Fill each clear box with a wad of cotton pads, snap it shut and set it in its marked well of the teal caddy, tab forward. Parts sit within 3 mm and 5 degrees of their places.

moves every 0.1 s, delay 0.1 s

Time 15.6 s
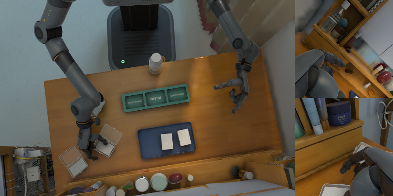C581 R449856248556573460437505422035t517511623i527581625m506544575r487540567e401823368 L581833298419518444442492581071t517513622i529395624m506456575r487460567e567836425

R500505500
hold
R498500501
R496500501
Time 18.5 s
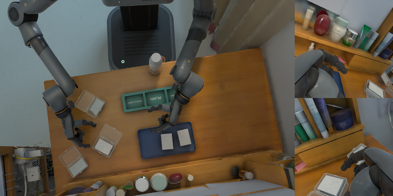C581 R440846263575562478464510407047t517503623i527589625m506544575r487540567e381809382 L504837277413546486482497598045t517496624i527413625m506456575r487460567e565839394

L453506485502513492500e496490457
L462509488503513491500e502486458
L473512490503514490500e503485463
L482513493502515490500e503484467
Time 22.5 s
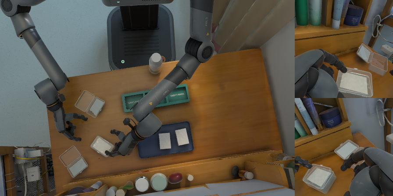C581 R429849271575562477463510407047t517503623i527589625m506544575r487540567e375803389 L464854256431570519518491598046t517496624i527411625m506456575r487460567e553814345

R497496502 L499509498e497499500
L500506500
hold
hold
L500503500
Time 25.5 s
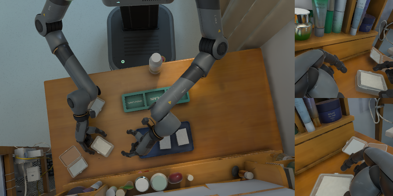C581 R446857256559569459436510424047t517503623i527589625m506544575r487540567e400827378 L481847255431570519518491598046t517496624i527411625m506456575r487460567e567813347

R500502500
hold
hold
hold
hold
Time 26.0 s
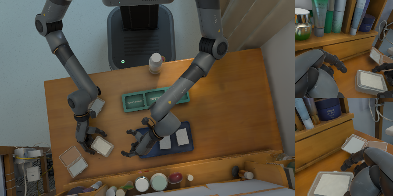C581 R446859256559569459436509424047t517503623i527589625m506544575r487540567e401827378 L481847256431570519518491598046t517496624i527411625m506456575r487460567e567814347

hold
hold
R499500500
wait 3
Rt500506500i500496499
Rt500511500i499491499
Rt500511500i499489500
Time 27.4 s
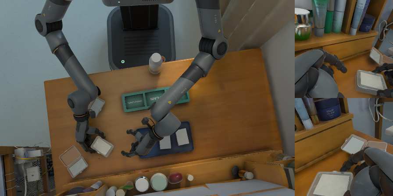C581 R446859256559569459436509424035t516511624i527582625m506544573r487540565e401827378 L481847256431570519518491598046t517496624i527411625m506456575r487460567e567813347

Rm500500497r500500497
Rm500500497r500500497
Ri499486498m500500497r500500497
R500494500
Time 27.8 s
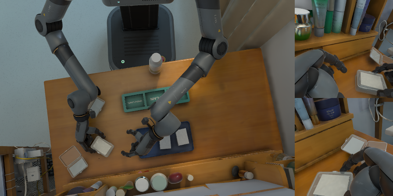C581 R446859256559569459436510424034t516512624i527581625m506544569r487540560e401827378 L481847256431570519518491598046t517496624i527411625m506456575r487460567e567813347

R500484501m500500497r500501497
R501474501
R501468501500502500500t503514499m500500497
R501473501500506500500m500501498r500501499
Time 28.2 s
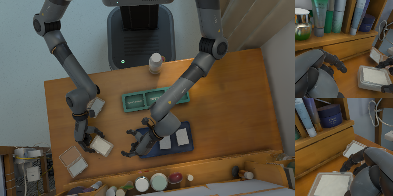C581 R446851256559569459436510424034t515512624i527581625m506544565r487541557e399826378 L481847256431570519518491598046t517496624i527411625m506456575r487460567e567814347

R502487502500512500500e511506498
R504498503500516500500e519511500
R505502504500518500500e523513500
R505504504500518500500
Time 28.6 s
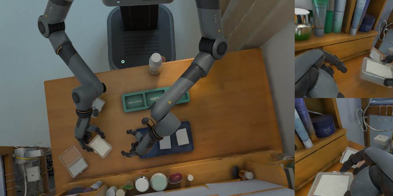C581 R447846257550569448422510438035t516512624i527581625m506545564r487542557e403828377 L481847256431570519518491598046t517496624i527411625m506456575r487460567e567813347

R505503503500518500500
R505504503500518500500
R506504503500518500500
R506504503500518500500
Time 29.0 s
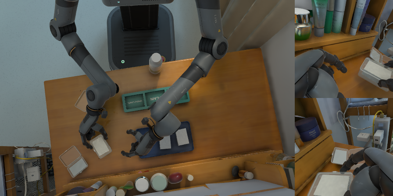C581 R448848258534569437408510461035t516512624i527581625m506545564r487542557e414833376 L481847256431570519518491598046t517496624i527411625m506456575r487460567e567813347

R505504503500518500500e522503491
R504503502500513500500
R502501501500506500500
hold
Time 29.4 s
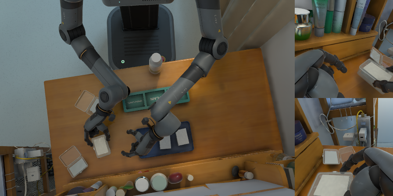C581 R450849258520569431402510482035t516512624i527581625m506545564r487542557e423835373 L481847256431570519518491598046t517496624i527411625m506456575r487460567e567813347

hold
hold
R501510500499501500500
R501519500498502499500
R501521500498501499500
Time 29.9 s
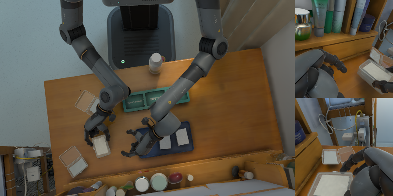C581 R450851259519569430402509483035t516512624i527581625m506545564r487542557e424835373 L481847256431570519518491598046t517496624i527411625m506456575r487460567e567813347

R500519500
R500513500499500500500
R500507500
R500503500
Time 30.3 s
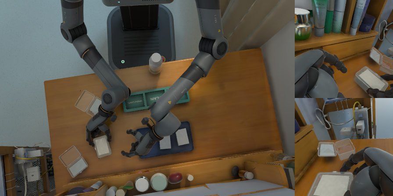C581 R450858258519567428402510484035t516512624i527581625m506545564r487542557e425836375 L481847256431570519518491598046t517496624i527411625m506456575r487460567e567813347

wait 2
R500500500t501507500i499493500
Rt501500500i500499500
Rt500499500i500501500
Rt500499500i500501500
Rt500498500i500502500
Rt500497500i500503500
Rt500493500i501507500m500499504r500499504
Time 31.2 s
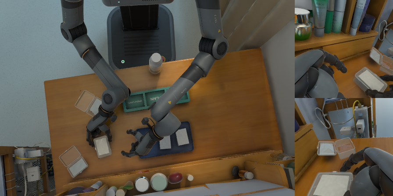C581 R450859258519567428402510484039t516509624i527583625m506545564r487542557e425836375 L481847256431570519518491598046t517496624i527411625m506456575r487460567e567813347

Rm500500506r500498506
Rm500500506r500498506
Rt501499500m500500506r500500506
Rm500499505r500500504
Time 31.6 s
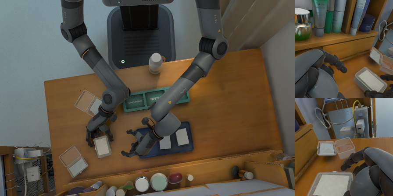C581 R450859258519567428402510484048t516503624i527590625m506545569r487540562e425836375 L481847256431570519518491598046t517496624i527411625m506456575r487460567e567813347

Rm500499504
Rr500500501
Rm500500501
hold
R500492500
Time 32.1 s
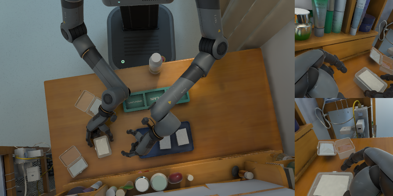C581 R450859258519567428402510484048t517502624i527590625m506543575r487540566e425836375 L481847256431570519518491598046t517496624i527411625m506456575r487460567e567813347

R500478501e498498495
R498471504500498500500e493498498
R495473509500494500500e486499507
R490481516500489500500
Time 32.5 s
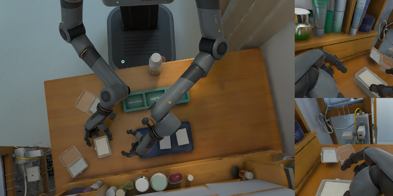C581 R450850260520567429402510481048t517502624i527590625m506544575r487540566e423835374 L481847256431569519518491598046t517496624i527411625m506456575r487460567e567814347

R487490521500485500500
R486496523500483500500
R486499524500482500500
R487500524499482500500
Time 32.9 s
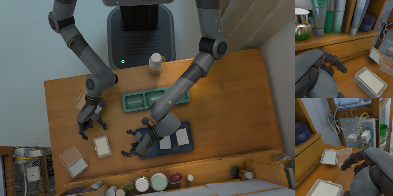C581 R445846269536567435409510460048t517502624i528590625m506544575r487540566e412835385 L481847256431569519518491598046t517496624i527411625m506456575r487460567e567813347

R487501523499483500500e464484531
R487503523500483500500
R487504523500482500500
R491504518500486499500
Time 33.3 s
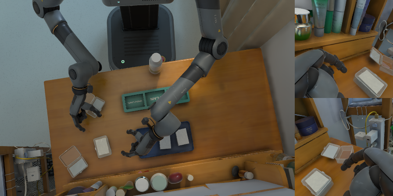C581 R440847280552567447423510437048t517502624i528590625m506544575r487540566e397828399 L481847256431569519518491598046t517496624i527411625m506456575r487460567e567813347

R496502509
R499501502500499500500
hold
hold
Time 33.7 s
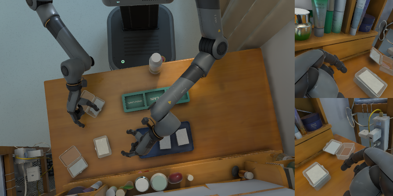C581 R438848283557566451429510430048t517503624i528590625m506544575r487540566e391823405 L481847256431569519518491598046t517496624i527411625m506456575r487460567e567813347

hold
hold
hold
L497501500501498499500e501497498
L494502500503496498500e500495496
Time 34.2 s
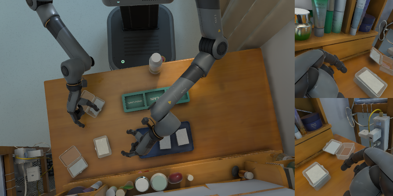C581 R438848283557566451429510430048t517502624i528590625m506544575r487540566e391823405 L481847256431570519518491598046t517496624i527411625m506456575r487460567e567813347

L491502500504494497500e498494494
L489503500504492496500e497493493
R500499500 L488503500503491496500e497492493
L487503499503489496500e496491492
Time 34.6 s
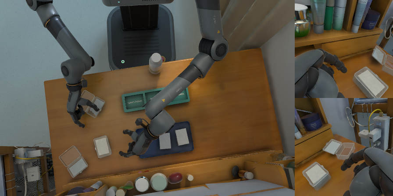C581 R438848283557566451429510430048t517502624i528590625m506544575r487540566e391823405 L477848256432572516509486599046t517496624i527411625m506456575r487460567e566811345

L486503499502487496500e495490491
L485502499500486497500e496489491
L485500500499486498500e496488491
L487499500498487500500e496488491
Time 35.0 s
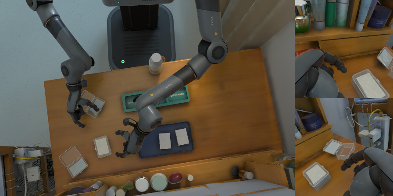C581 R438848283557566451429510430048t517502624i528590625m506544575r487540566e391823405 L471850255434575506490483598046t517496624i527411625m506456575r487460567e564806341

L488499500496488502500e496488492
L489499501495489503500e496489492
L489498502495490503500e496490493
L491498502495492503500e497491494
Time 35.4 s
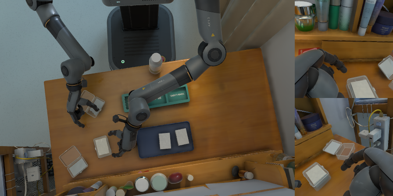C581 R438847283557566451429510430048t517502624i528590625m506544575r487540566e391823405 L466849255434574490472488595046t517496624i527411625m506456575r487460567e563801337

L493498502496494504500e498493496
L495498502497496503500e499494497
L497499502498498502500e499496498
L498500501
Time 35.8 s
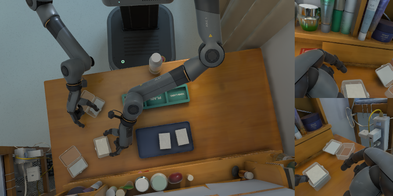C581 R438848283557566451429510430048t517502624i528590625m506544575r487540566e391823405 L463848255432570479463492593046t517496624i527411625m506456575r487460567e561798335

hold
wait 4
R500500500 L500499500
hold
hold
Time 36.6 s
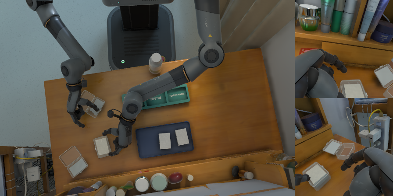C581 R438848283557566451429510430048t517502624i528590625m506544575r487540566e391823405 L462848255432570478463492593046t517496624i527411625m506456575r487460567e561798335

hold
Lt500506500i501494500
Lt500511500i501489500
Lt500514498i501489499
Lt500510498i501491499
Li500494499
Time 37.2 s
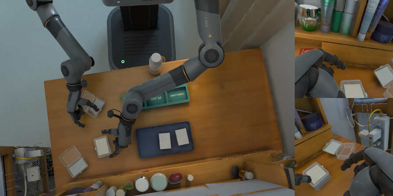C581 R438848283557566451429510430048t517502624i528590625m506544575r487540566e391823405 L462848255432570478463492593062t517507624i528401625m506456575r487460567e561798335

hold
hold
hold
L497504499
L489512497
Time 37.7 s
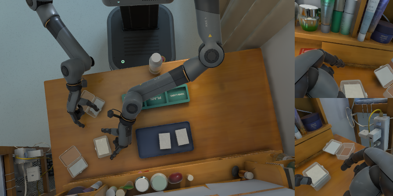C581 R438848283557566451429510430048t517502624i528590625m506544575r487540566e391823405 L462848255432570478463492593071t517513622i529395624m506456575r487460567e561798335

L486519496500501500500
L489522496
L495520498e488507503
L499515500
